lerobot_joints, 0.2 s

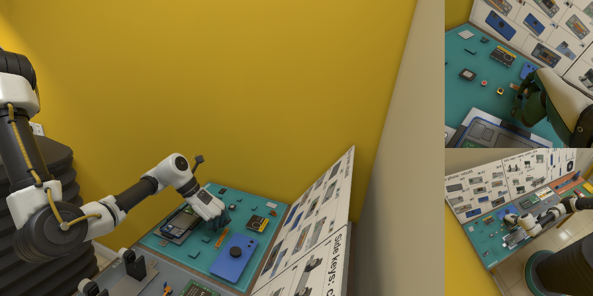R joints -15 35 108 -4 -84 100, 337 -485 20, 18 2 -98, 10 -99 0, 5, tips 18 32 106, 19 60 107, 6 44 67, -10 40 60, -21 40 55. Torso joints 428. Base. Camera -161 -843 521, 77 52 -37, 56 -83 1
{"j1.pos": -15.5, "j2.pos": 35.4, "j3.pos": 108.1, "j4.pos": -4.4, "j5.pos": -83.9, "j6.pos": 100.2, "grip.pos": 5, "thumb_x.pos": 17.8, "thumb_y.pos": 32.5, "thumb_z.pos": 106.3, "index_x.pos": 18.6, "index_y.pos": 60.3, "index_z.pos": 107.4, "middle_x.pos": 6.3, "middle_y.pos": 43.7, "middle_z.pos": 67.4, "ring_x.pos": -9.6, "ring_y.pos": 40.1, "ring_z.pos": 60.2, "little_x.pos": -20.8, "little_y.pos": 40.0, "little_z.pos": 54.7, "t1.pos": 427.7, "forward.pos": 0.0, "left.pos": 0.0, "turn_left.pos": 0.0}

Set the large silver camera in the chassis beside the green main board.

{"j1.pos": -15.6, "j2.pos": 35.7, "j3.pos": 108.5, "j4.pos": -4.1, "j5.pos": -84.3, "j6.pos": 100.3, "grip.pos": 0, "thumb_x.pos": 18.1, "thumb_y.pos": 35.1, "thumb_z.pos": 104.6, "index_x.pos": 18.6, "index_y.pos": 56.3, "index_z.pos": 106.4, "middle_x.pos": 6.3, "middle_y.pos": 43.7, "middle_z.pos": 65.3, "ring_x.pos": -10.4, "ring_y.pos": 40.0, "ring_z.pos": 58.7, "little_x.pos": -20.7, "little_y.pos": 40.1, "little_z.pos": 53.1, "t1.pos": 427.7, "forward.pos": 0.1, "left.pos": 0.0, "turn_left.pos": 0.0}
